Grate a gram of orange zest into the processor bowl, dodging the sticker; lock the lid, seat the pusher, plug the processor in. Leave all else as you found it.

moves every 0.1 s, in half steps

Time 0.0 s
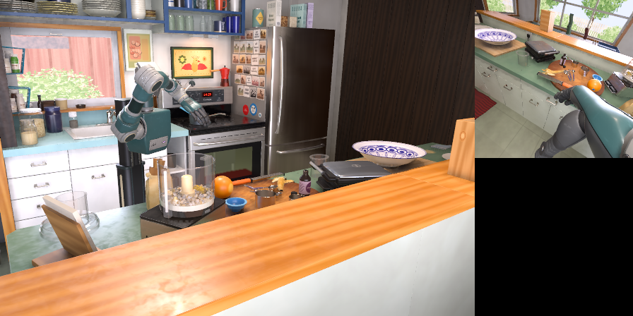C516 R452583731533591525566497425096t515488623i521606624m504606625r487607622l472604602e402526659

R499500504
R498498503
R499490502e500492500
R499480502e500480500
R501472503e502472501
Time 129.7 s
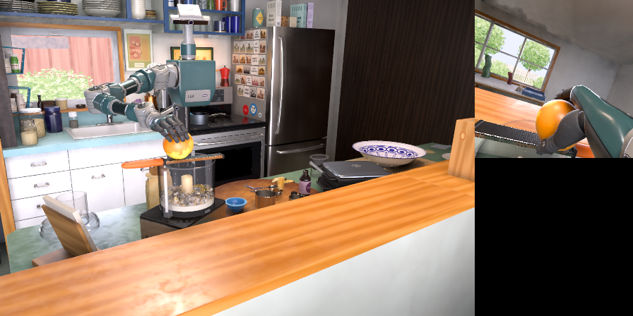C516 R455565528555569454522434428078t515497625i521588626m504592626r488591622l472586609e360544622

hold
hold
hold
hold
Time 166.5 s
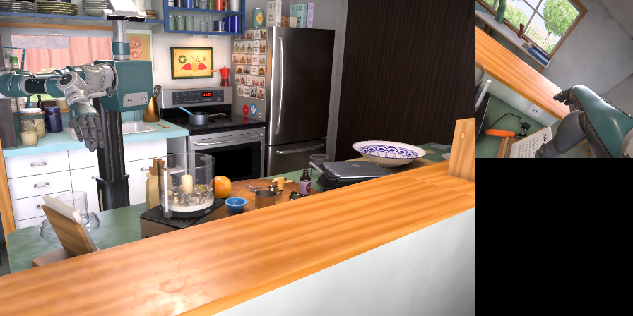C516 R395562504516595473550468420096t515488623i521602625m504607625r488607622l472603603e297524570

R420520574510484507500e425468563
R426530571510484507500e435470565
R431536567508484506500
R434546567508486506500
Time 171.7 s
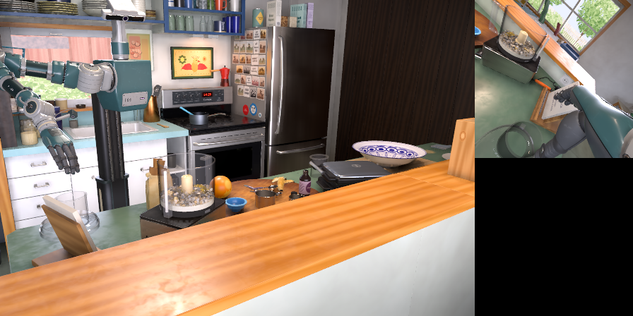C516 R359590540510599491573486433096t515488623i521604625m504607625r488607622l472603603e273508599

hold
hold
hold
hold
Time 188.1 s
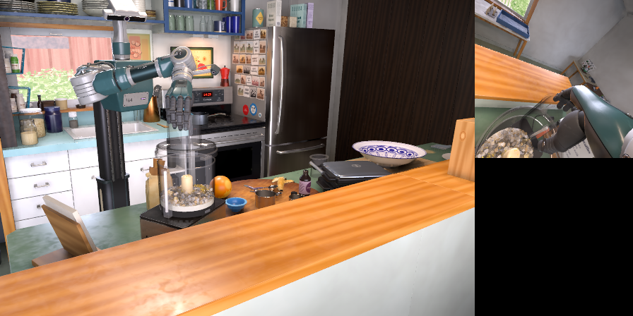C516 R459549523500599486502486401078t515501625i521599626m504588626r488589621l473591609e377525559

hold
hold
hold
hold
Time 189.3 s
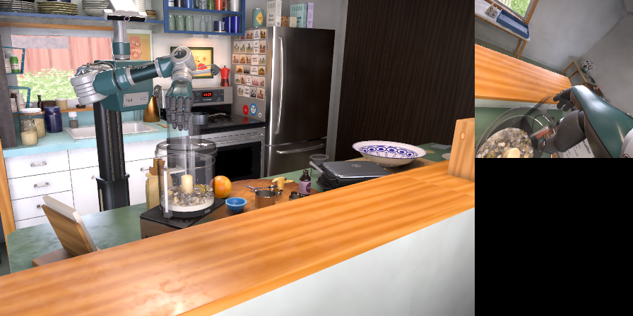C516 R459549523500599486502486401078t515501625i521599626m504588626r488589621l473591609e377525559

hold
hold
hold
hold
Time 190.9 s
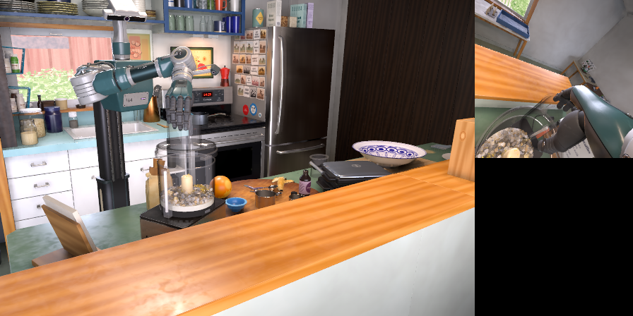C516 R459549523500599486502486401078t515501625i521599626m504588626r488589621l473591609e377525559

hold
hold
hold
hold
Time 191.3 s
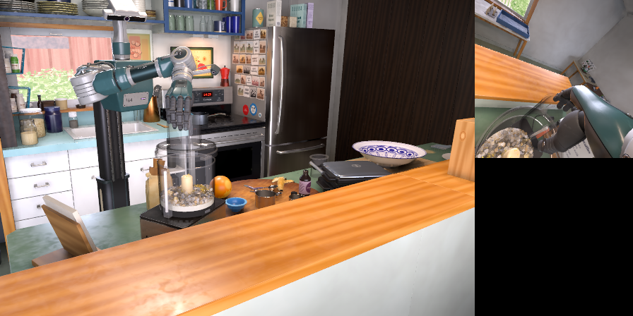C516 R459549523500599486502486401078t515501625i521599626m504588626r488589621l473591609e377525559

hold
hold
hold
hold
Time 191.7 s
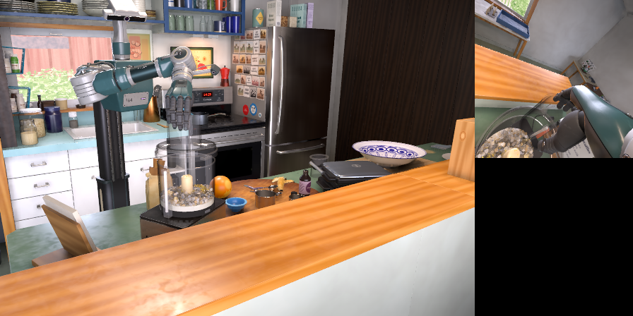C516 R459549523500599486502486401078t515501625i521599626m504588626r488589621l473591609e377525559

hold
hold
hold
hold
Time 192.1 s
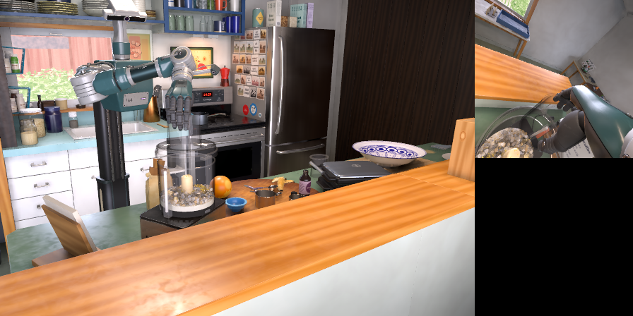C516 R459549523500599486502486401078t515501625i521599626m504588626r488589621l473591609e377525559

hold
R498510506502502501500
R499522509504502501500
R499526509504502501500
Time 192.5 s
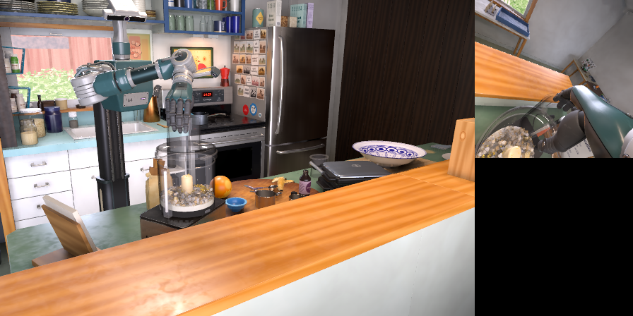C516 R459552523500599488501488401078t515501625i521599626m504588626r488589621l473591609e377527559

R500520507
R499514504
R499510504
R499508504
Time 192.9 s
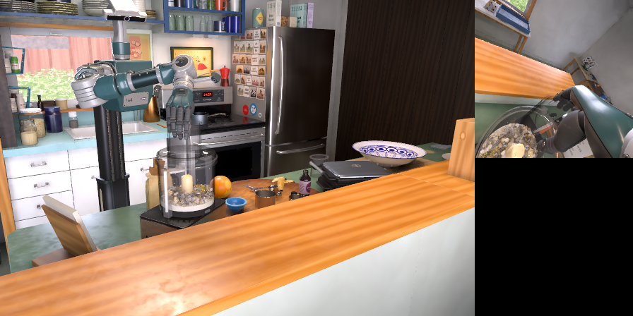C516 R459556523500599489500489401078t515501625i521599626m504588626r488589621l473591609e377529559

R499510504
R499510504
R499508504
R500508500t502530499r500501500
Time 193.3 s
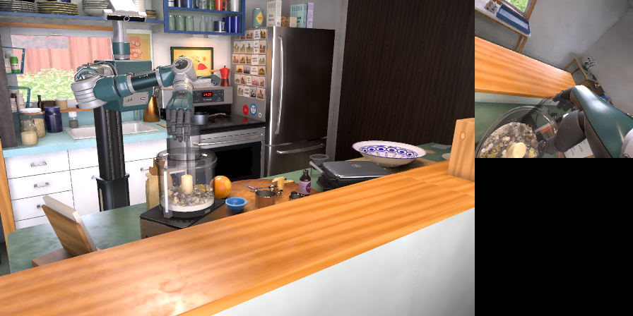C516 R459558524500599488500488401078t514501625i521598626m504588626r488589621l473591609e377530559

R500508500502500501500
hold
hold
Rt503530499r500499500
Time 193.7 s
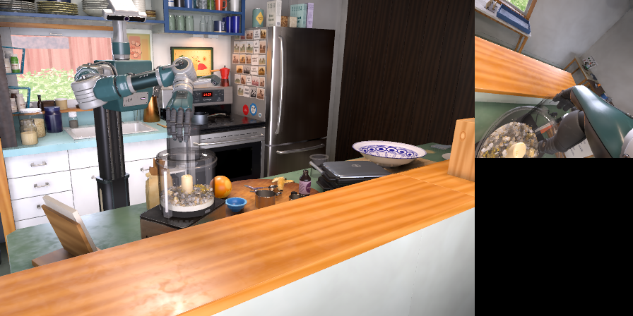C516 R459558524500599489500489401078t514501625i521598626m504588626r488589621l473591609e377530559

hold
hold
hold
Rt503531499r500501500
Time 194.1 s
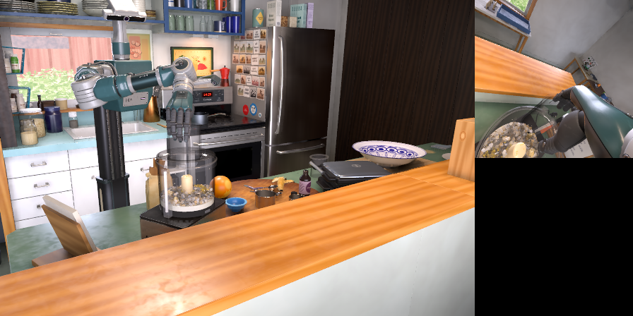C516 R459558524500599489500489401078t514500625i521598626m504588626r488588621l473591609e377530559

hold
hold
hold
Ri499495501r500499500
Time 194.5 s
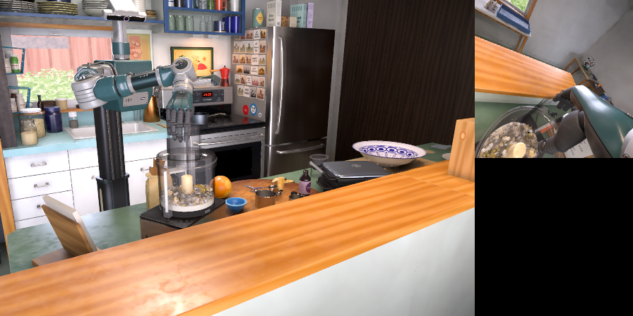C516 R459558524500599489500489401078t514500625i521598626m504588626r488589621l473591609e377530559

hold
hold
hold
Rr500501500
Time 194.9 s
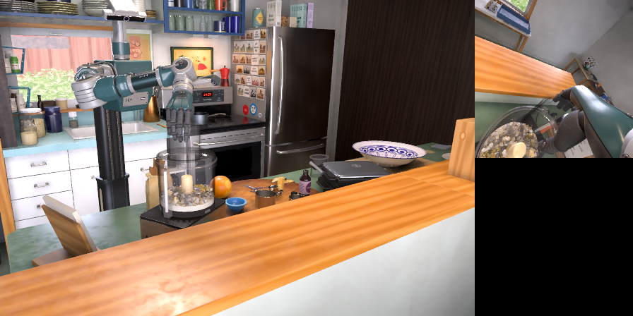C516 R459558524500599489500489401077t514501625i520598626m504588626r488588621l473591609e377530559

hold
hold
hold
Rt504531499r500499500
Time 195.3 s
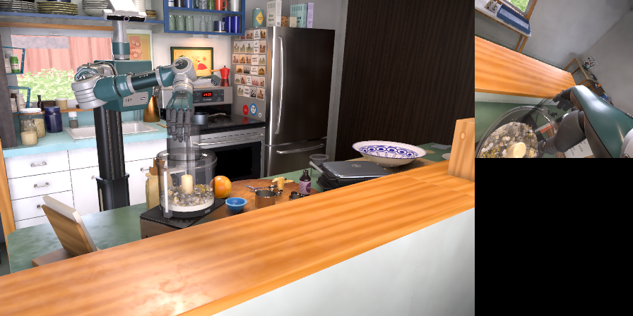C516 R459558524500599489501489401077t514501625i520598626m504588626r488589621l473591609e377530559

hold
hold
hold
Rr500501500
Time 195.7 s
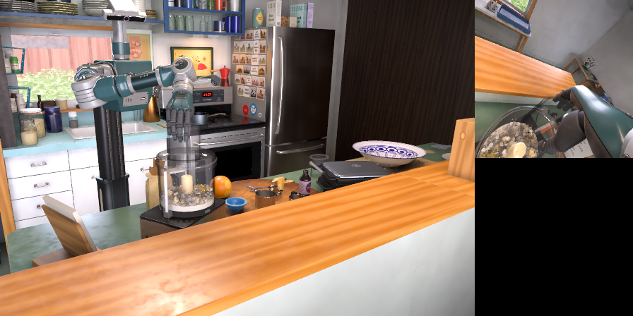C516 R459558524500599489501489401077t515501625i520598626m504588626r488588621l473591609e377530559

hold
hold
hold
Rr500499500
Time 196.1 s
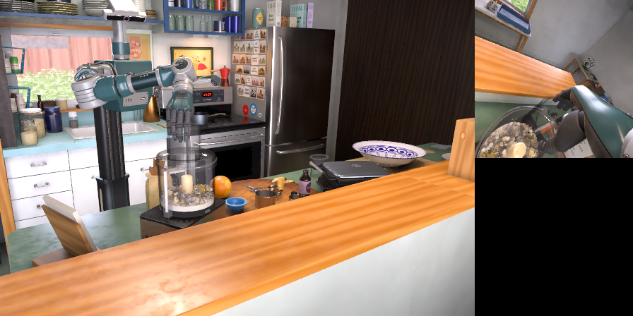C516 R459558524500599489501489401077t515501625i520598626m504588626r488589621l473591609e377530559

hold
hold
hold
Rr500501500
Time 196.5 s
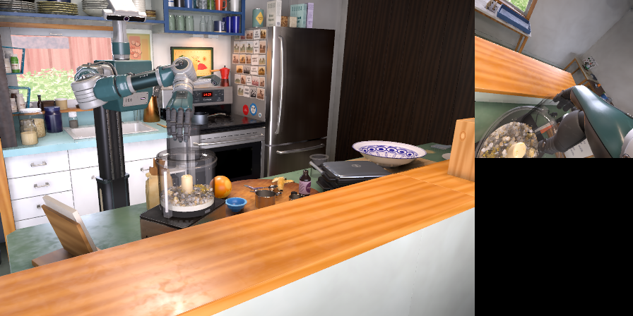C516 R459558524500599489501489401077t515501625i520598626m504588626r488588621l473591609e377530559

hold
hold
hold
Rr500499500
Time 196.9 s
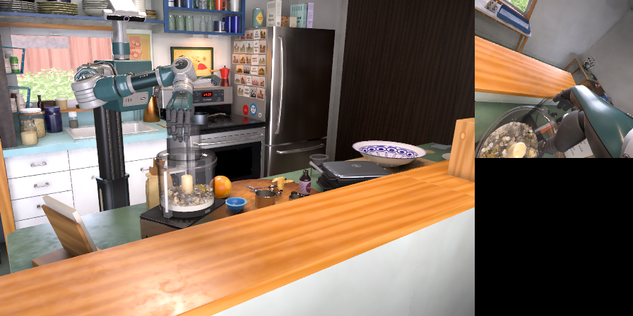C516 R459558524500599489501489401077t515501625i520598626m504588626r488589621l473591609e377530559

hold
hold
hold
Rr500501500
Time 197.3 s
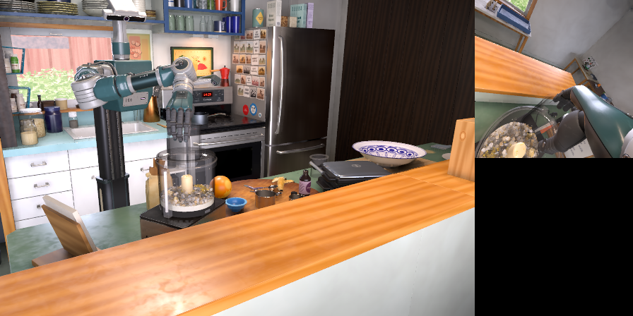C516 R459558524500599489501489401077t515501625i520598626m504588626r488588621l473591609e377530559

hold
hold
hold
Rr500499500
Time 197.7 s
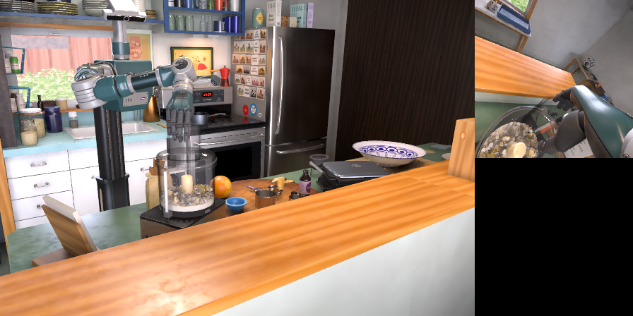C516 R459558524500599489501489401077t515501625i520598626m504588626r488589621l473591609e377530559

hold
hold
hold
Rt504531499r500501500
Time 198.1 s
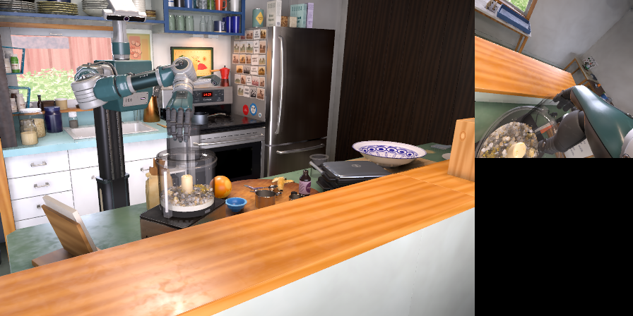C516 R459558524500599489501489401077t515501625i520598626m504588626r488588621l473591609e377530559

hold
hold
hold
Rm500488499r500499500
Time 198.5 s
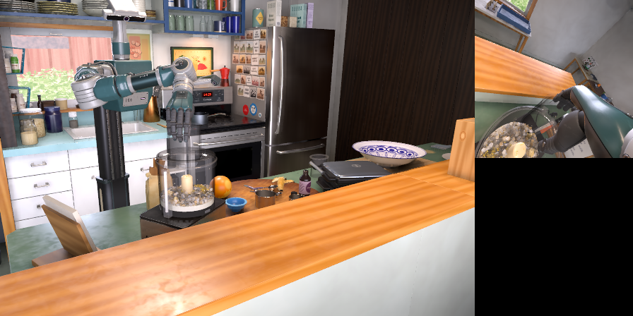C516 R459558524500599489501489401077t515501625i520598626m504588626r488589621l473591609e377530559

hold
hold
hold
Rr500501500
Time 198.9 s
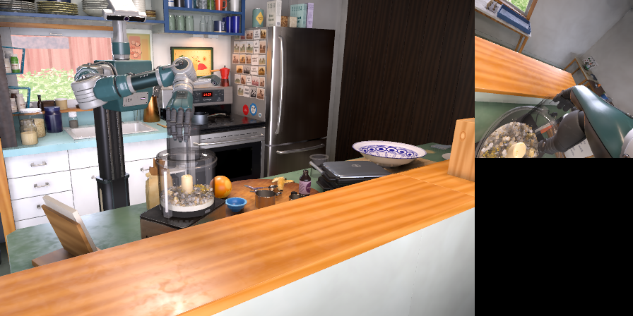C516 R459558524500599489501489401077t515501625i520598626m503588626r488588621l473591609e377530559

hold
hold
hold
Rr500499500
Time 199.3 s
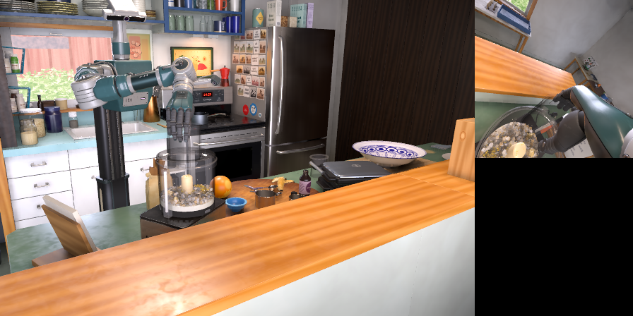C516 R459558524500599489501489401077t515501625i520598626m503588626r488589621l473591609e377530559

hold
hold
hold
Rr500501500
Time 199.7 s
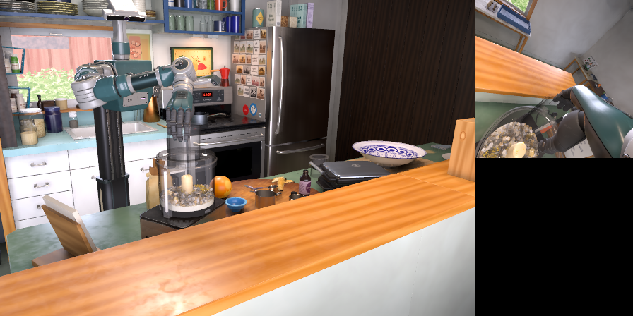C516 R459558524500599489501489401077t515501625i520598626m503588626r488588621l473591609e377530559

hold
hold
hold
Rm501488499r500499500
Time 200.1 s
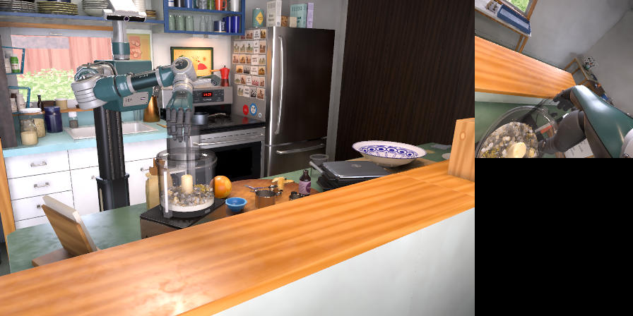C516 R459558524500599489501489401077t515501625i520598626m503588626r488589621l473591609e377530559

hold
hold
hold
Rr500501500
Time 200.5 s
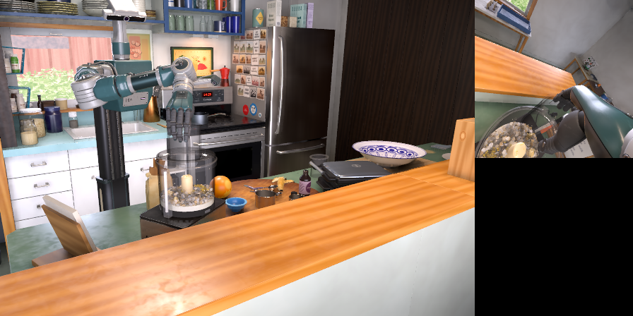C516 R459558524500599489501489401077t515501625i520598626m503588626r488588621l473591609e377530559

hold
hold
hold
Rt504532499r500499500
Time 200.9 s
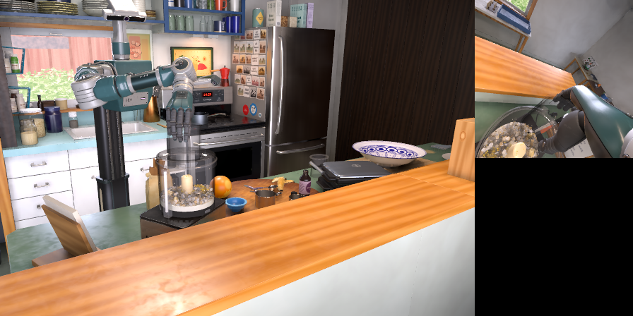C516 R459558524500599489501489401077t515501625i520598626m503588626r488589621l473591609e377530559

hold
hold
hold
hold
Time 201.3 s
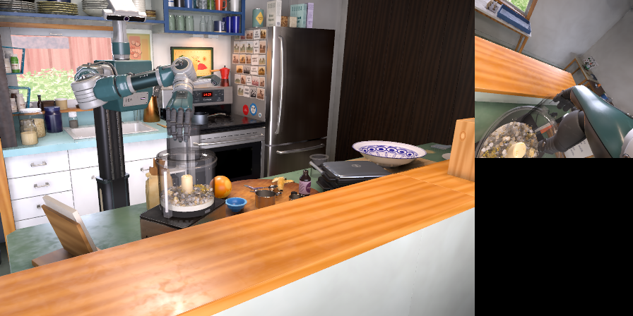C516 R459558524500599489501489401077t515501625i520598626m503588626r488588621l473591609e377530559

Rr500501500
hold
hold
hold
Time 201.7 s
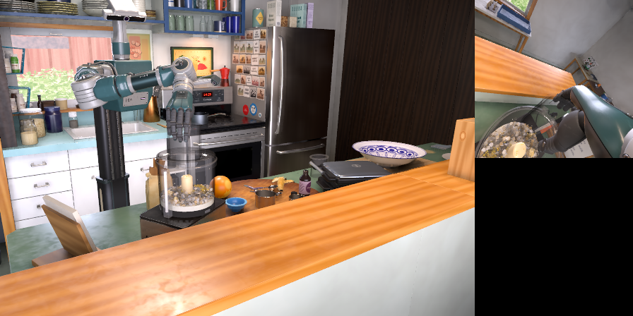C516 R459558524500599489501489401077t515501625i520598626m503588626r488589621l473591609e377530559

Rr500499500
hold
hold
hold
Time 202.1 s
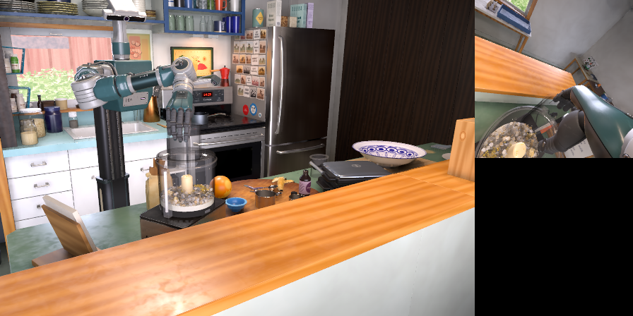C516 R459558524500599489501489401077t515501625i520598626m503588626r488589621l473591609e377530559

Rr500501500
hold
hold
hold
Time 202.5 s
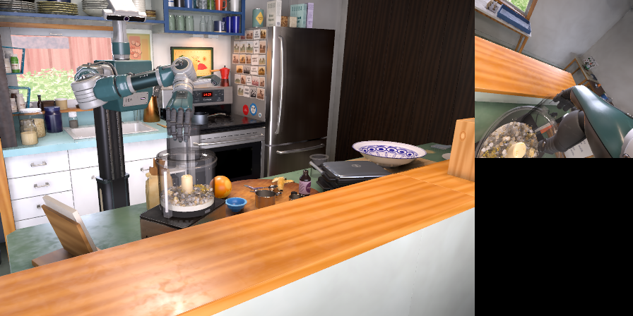C516 R459558524500599489501489401077t515501625i520598626m503588626r488589621l473591609e377530559

Rr500499500
hold
hold
hold
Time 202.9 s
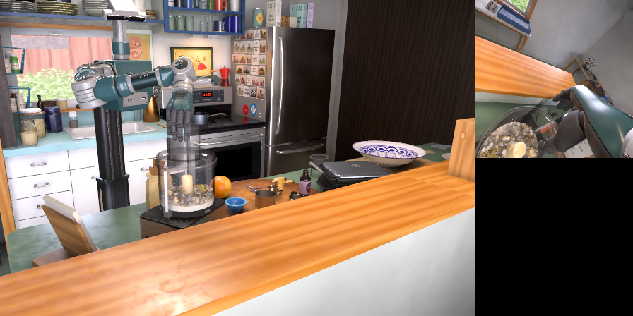C516 R459558524500599489501489401077t515501625i520598626m503588626r488588621l473591609e377530559

Rr500501500
hold
hold
R497506501500512500500
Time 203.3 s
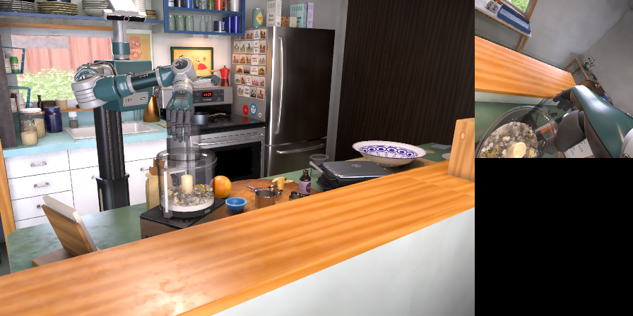C516 R459558524500599489501489401077t515501625i520598626m503588626r488589621l473591609e377530559

R493506500500522500500r500499500
R491506499502526501500
R491506499502528501500e521496509
R490506501500528500500e519494508
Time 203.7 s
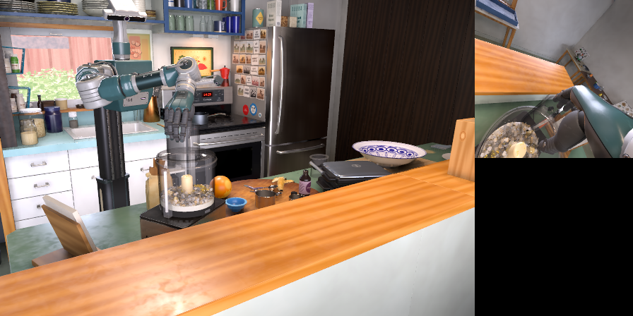C516 R458558524498599489485489402077t513501625i520598626m504588626r488589621l473591609e381529560

R488506499500528500500t507532499r500501500
R488504499500530500500
R487504501500530500500t509532499l499500500
R487504501501530498500r500499500
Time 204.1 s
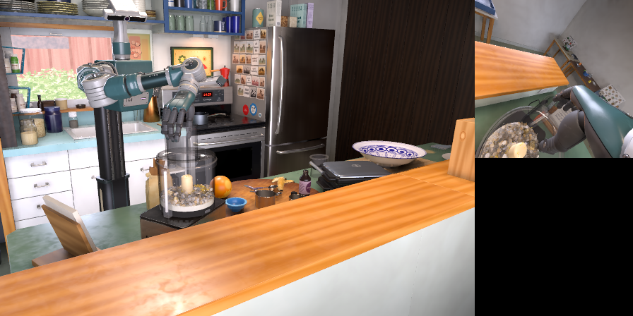C516 R456558524496599489467489406077t512501625i521598626m504588626r488589621l473591608e384529562

R489506502501530498500
R491506503500528500500e522484510
R489506502500530500500e514468507
R485506504500532500500t512532499m499486499e516462508
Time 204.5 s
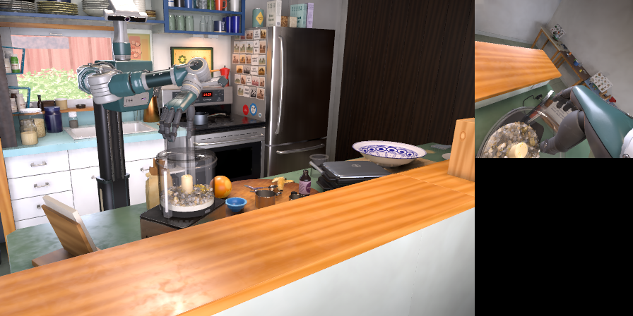C516 R455558524494599490451489413077t510501625i522597626m506589626r488589621l473593608e388525564

R483506508500532500500t516532499l498497501e521466512
R484506506500524500500e515482510
Rt518531499i495495501m497485498l499499500
hold
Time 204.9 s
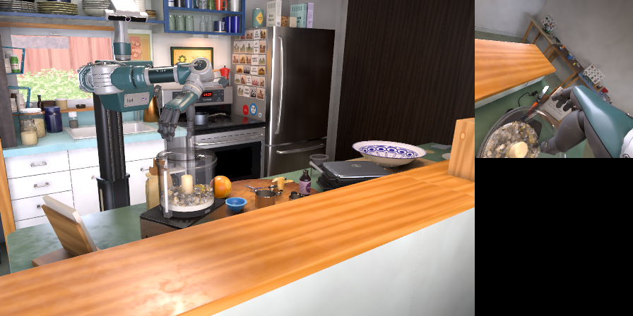C516 R454558525493599491444489418078t510501625i524598626m507589627r488589621l472591609e389519565

Rt519532499i495494501
hold
hold
Rt519532498i494495501r500501500
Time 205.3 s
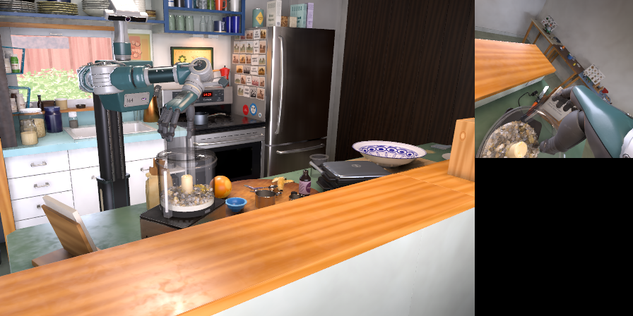C516 R454558525493599492444489418077t511501625i524598626m506589627r488589621l472590609e389519564

hold
hold
Rt520531498m497486498r500499500l500501500
hold
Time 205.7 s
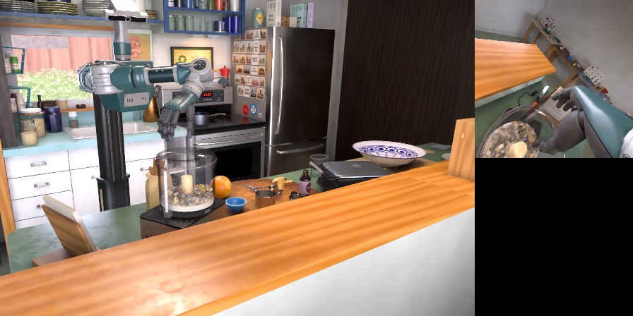C516 R454558525492599492444489418078t512501625i523600626m506589627r488589621l472590609e389519564

hold
hold
hold
Ri494492501m497486498r500501500
